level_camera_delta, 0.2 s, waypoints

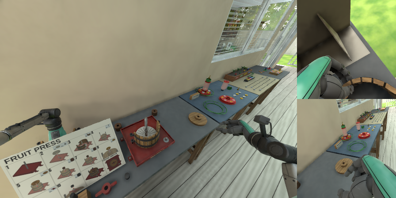R 368 407 328, -52 65 56, 73 -1 69, 19, tips 15 23 124, 15 71 126, 7 44 74, -10 40 66, -21 39 60. L -537 576 321, -32 93 18, -49 -33 81, 7, tips 15 -34 124, 23 -56 125, 6 -56 125, -10 -40 62, -21 -40 56. Base. Camera 676, 0 58 81, 100 0 0

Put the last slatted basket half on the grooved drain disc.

R500500500500500500499t500500500i500500500m500500500r500500500l500500500 L500500500500500500493t502478492i498510496m500511495r500500497l500500499 B500500500
